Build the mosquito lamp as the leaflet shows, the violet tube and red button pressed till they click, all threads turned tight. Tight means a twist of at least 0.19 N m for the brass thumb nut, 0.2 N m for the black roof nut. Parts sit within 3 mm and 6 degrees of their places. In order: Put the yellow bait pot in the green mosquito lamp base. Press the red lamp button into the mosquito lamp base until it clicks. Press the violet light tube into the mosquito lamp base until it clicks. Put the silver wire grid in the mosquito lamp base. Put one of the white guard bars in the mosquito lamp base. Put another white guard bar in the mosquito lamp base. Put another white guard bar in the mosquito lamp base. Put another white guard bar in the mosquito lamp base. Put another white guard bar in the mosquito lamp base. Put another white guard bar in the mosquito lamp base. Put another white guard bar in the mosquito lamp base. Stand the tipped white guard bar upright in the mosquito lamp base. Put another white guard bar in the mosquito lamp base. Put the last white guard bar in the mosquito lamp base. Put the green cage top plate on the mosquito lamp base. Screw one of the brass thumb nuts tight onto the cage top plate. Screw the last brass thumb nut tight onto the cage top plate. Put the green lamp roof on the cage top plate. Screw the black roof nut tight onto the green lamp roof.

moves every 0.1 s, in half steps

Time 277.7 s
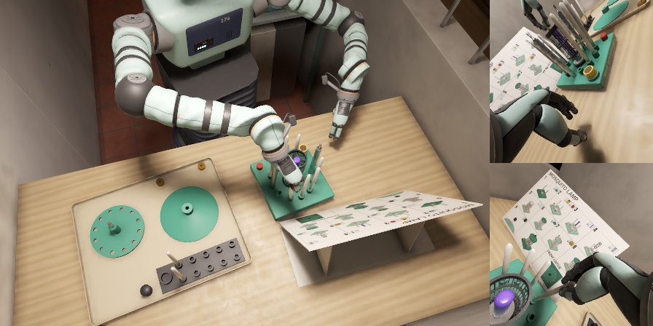C562 R533701346509599510545505411004t513529605i520545605m506545606e442645374 L574733407500600500519500598030t512482605i520439606m505439605e594706499

R541494493500542534500
R542496500502484530500
R519498505506428506500
R495498502509398488500
R484496498509388482500
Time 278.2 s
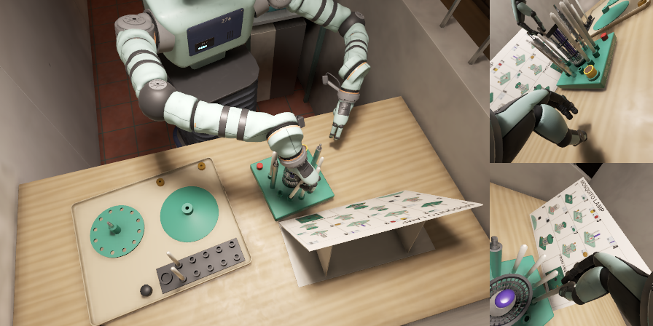C562 R538701346493599512580513441004t513529605i520545605m506545606e452652375 L574733407500600500519500598030t512482605i520439606m505439605e594706499

R486496497509386482500
R492496499507388481500
R495500509502408482500
R493500519494442487500e509520503
R489498524486472493500
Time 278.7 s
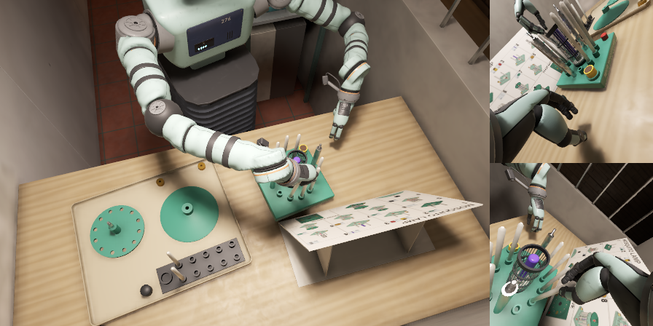C562 R537701347498600508599501516003t514529605i520545605m506545605e452666373 L574733407500600500519500598030t512482605i520439606m505439605e594706499

R487498525482490496500
R488500521486498497500
R493502512494500498500
R499502504
hold
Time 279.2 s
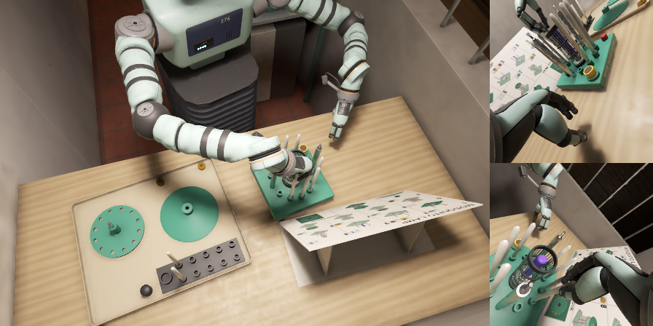C562 R536701350500600499598500519003t514529605i520545605m506545605e446665371 L574733407500600500519500598030t512482605i520439606m505439605e594706499

hold
R497486503
R497474503
R497476501
R497486501
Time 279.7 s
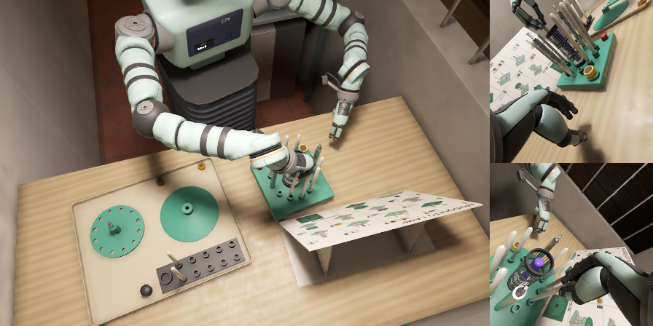C562 R536698350500600500598500519003t514529605i520545605m506545605e446664371 L574733407500600500519500598030t512482605i520439606m505439605e594706499

Rt499503499m500498500
hold
hold
hold
hold
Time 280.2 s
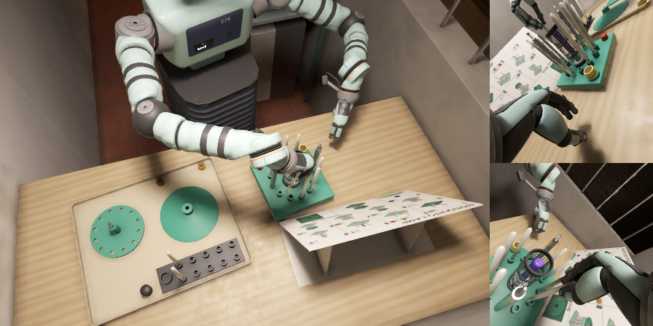C562 R536698350500600500598500518004t513529604i520545605m506545606e446663371 L574733407500600500519500598030t512482605i520439606m505439605e594706499

R493498502
hold
hold
hold
R497498501493500491500
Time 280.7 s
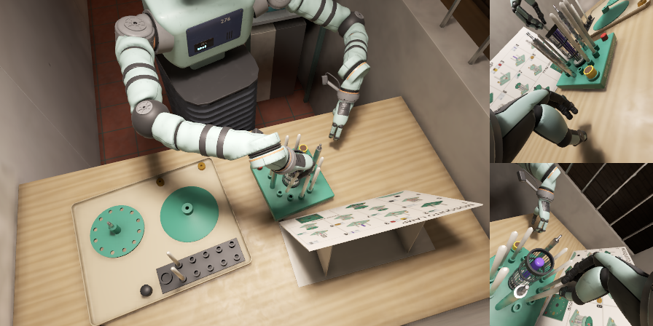C562 R536698350501600499598499518004t513529604i520545605m506545606e446663371 L574733407500600500519500598030t512482605i520439606m505439605e594706499

R497500503485500484500
R495498502490500488500
hold
hold
hold
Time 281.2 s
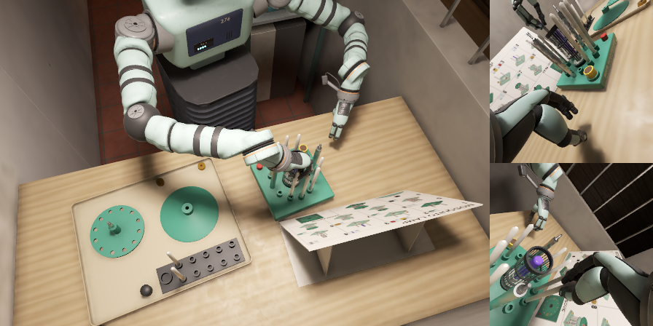C562 R535698350508599493598493519004t513529604i520545605m506545606e441665370 L574733407500600500519500598030t512482605i520439606m505439605e594706499

hold
R510498495507500509500
R522498491514498516500
R518506496509498512500
R506512502502500505500
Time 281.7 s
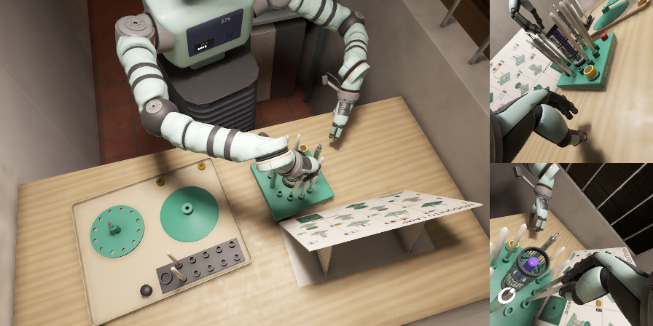C562 R539700349500600500598500519004t513529604i520545605m506545606e451664373 L574733407500600500519500598030t512482605i520439606m505439605e594706499

R495512502
R491508501501500498500
R484504490508500490500
R479502482514504486500
R478502484513514488500
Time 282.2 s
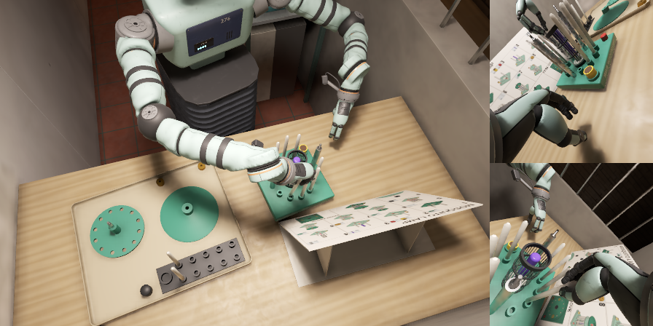C562 R536702346506600506598493516003t513529604i520545605m506545606e448668371 L574733407500600500519500598030t512482605i520439606m505439605e594706499

R479502486512528491500
R479502493511562500500e445478487
R481500500510594508500
R483500505509608510500
R489500507511610510500
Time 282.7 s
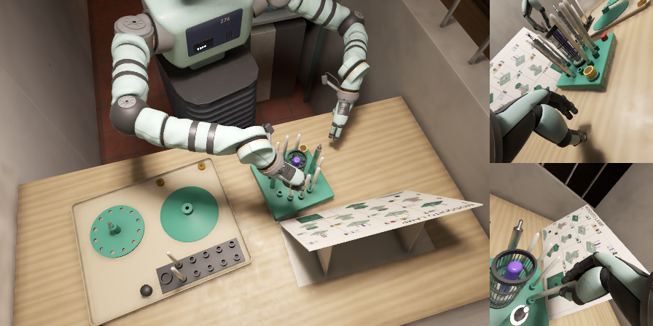C562 R532703345509599510583498444003t513529604i520545605m506545606e436658369 L574733407500600500519500598030t512482605i520439606m505439605e594706499

R495500507511612510500
R504498506509606512500
R528496499504566525500
R546496497502514537500
R533498503505454521500
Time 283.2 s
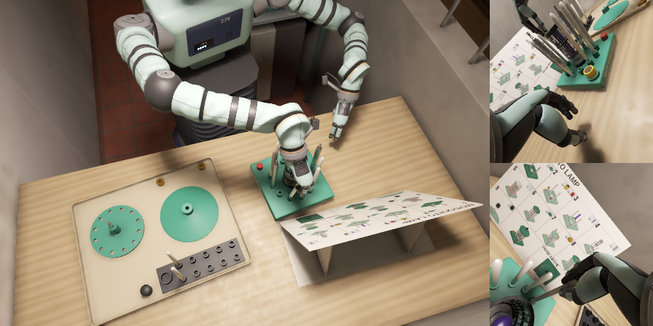C562 R538703345494599511542513410004t513529604i520545605m506545606e456647378 L574733407500600500519500598030t512482605i520439606m505439605e594706499

R507500505508408496500
R489498500510390484500
R487496500509388482500
R492498499509388480500
R495498502507394481500
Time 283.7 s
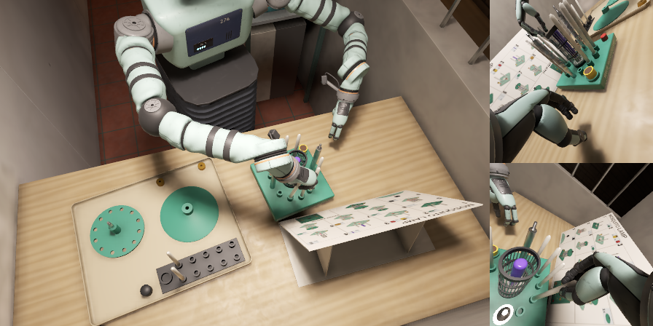C562 R537703345495599512599507490004t513529604i520545605m506545606e450663372 L574733407500600500519500598030t512482605i520439606m505439605e594706499

R493500512497424484500
R492498523489458490500e494510498
R489496524483482494500
R487498523484494496500
R490500516491500497500
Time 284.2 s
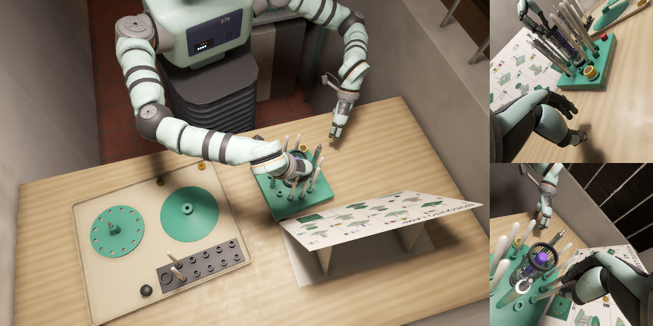C562 R536703350500600500598500519004t513529604i520545605m506545606e447667371 L574733407500600500519500598030t512482605i520439606m505439605e594706499

R497498508
hold
R499496502502500501500
hold
hold
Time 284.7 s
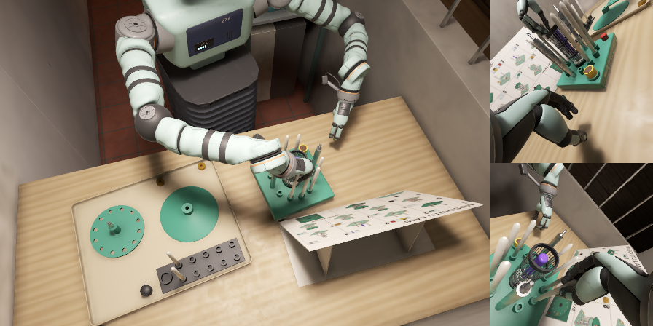C562 R536703350500600500598500519004t513529604i520545605m506545606e446667371 L574733407500600500519500598030t512482605i520439606m505439605e594706499

R495502502t501505499i500498500m499496498
R496508501t501507498i500497499m499495497
R497510501
R497508501m500496498
hold
